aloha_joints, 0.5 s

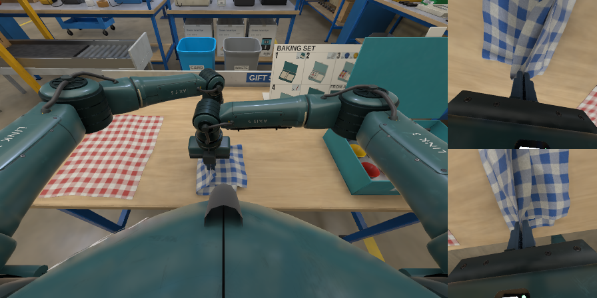R joints 79 9 -97 93 -101 81 -95, 398 41 87, 0 3 -100, 1 -100 -3, 4. L joints 83 10 -98 63 -91 78 56, 542 33 84, -1 -1 -100, -4 100 -1, 2. Torso joints 422. Base. Head 0 52. Camera 105 0 543, 62 0 -78, 0 -100 0
[1.443, 0.166, -1.717, 1.095, -1.592, 1.364, 0.976, 0.02, 1.386, 0.160, -1.686, 1.627, -1.765, 1.410, -1.659, 0.03, 0.422, 0.000, 0.000, 0.000, -0.001, 0.899]

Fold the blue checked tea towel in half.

[1.386, 0.020, -1.730, 0.934, -1.611, 1.327, 0.969, 0.00, 1.348, 0.285, -1.731, 1.708, -1.817, 1.357, -1.687, 0.01, 0.422, 0.000, 0.000, 0.000, -0.004, 0.899]
